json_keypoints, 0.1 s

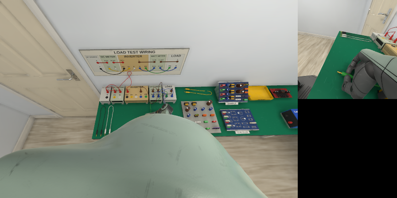R 353 97 -1, -40 -1 -92, -1 100 -1, 0, tips 23 44 128, 25 68 131, 8 54 76, -14 50 68. Base. Head 15 61. Camera 93 17 1001, 46 12 -88, 26 -97 0
{"arm": {"points": [401.8, 98.1, 108.3, 353.5, 87.1, -1.4, 353.3, 107.1, -1.5], "thumb": [22.7, 44.3, 127.9], "index": [24.7, 67.5, 130.5], "middle": [8.4, 53.5, 76.0], "ring": [-13.6, 50.4, 67.9]}, "base": [0.0, 0.0, 0.000], "head": [0.263, 1.072]}

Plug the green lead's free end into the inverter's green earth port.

{"arm": {"points": [400.0, 98.1, 113.0, 353.7, 87.1, 2.4, 353.8, 107.1, 2.2], "thumb": [23.7, 53.6, 123.5], "index": [26.5, 57.6, 125.4], "middle": [8.4, 53.7, 75.8], "ring": [-13.6, 50.5, 67.5]}, "head": [0.265, 1.072]}
